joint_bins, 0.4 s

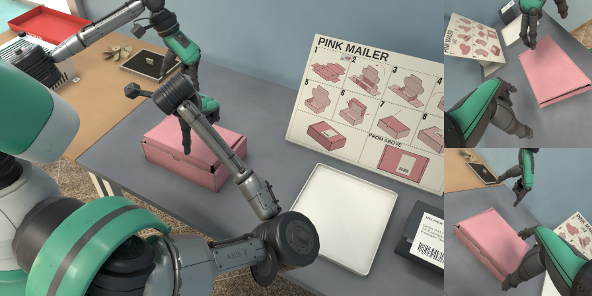R joints 68 34 -47 127 46 -104 52, 458 -56 168, -1 0 -100, 97 25 -1, 96, tips 15 -12 123, 23 106 124, 7 106 125, -10 40 66, -21 39 60. L joints 95 24 -65 62 90 -91 -43, 608 105 167, -5 24 -97, -16 95 25, 62, tips 15 6 124, 15 -99 126, 7 -43 74, -10 -40 66, -21 -39 60. Torso joints 195. Base. Camera -38 -479 783, 57 40 -72, 54 -84 -5

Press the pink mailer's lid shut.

128 128 128 128 128 128 128 255 128 128 128 128 128 128 128 128 128 128 128 128 128 128 128 118 141 130 180 127 131 166 164 128 128 128 128 128 128 128 128 128 128 128 128 128 128 128 128 128 128 128
